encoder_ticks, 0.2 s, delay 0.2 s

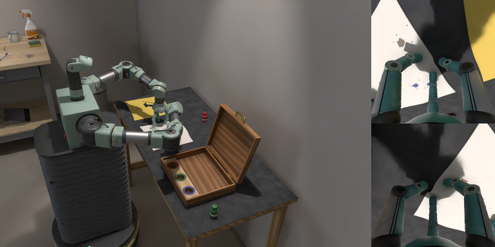R joints 87 31 -90 99 -127 107 126, 502 -129 16, 0 0 -100, 3 100 0, 39, tips 0 -21 147, 28 16 147, -25 14 148. L joints 94 29 -101 97 -117 97 127, 508 121 16, 0 0 -100, 3 100 0, 38, tips 0 22 147, 31 -16 147, -21 -12 147. Torso joints 254. Base. Camera -111 -1547 1217, 36 74 -56, 91 -42 3
3040,2398,1020,3179,601,3267,3486,39,0,-21,147,28,16,147,-25,14,148,3116,2372,903,3151,718,3150,3487,38,0,22,147,31,-16,147,-21,-12,147,254,0,0,2048

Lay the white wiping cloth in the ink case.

3038,2391,1017,3179,599,3270,3492,24,0,-17,147,26,15,147,-20,12,146,3113,2368,905,3153,712,3147,3502,10,0,7,141,12,-7,141,-2,-1,139,254,0,0,2048
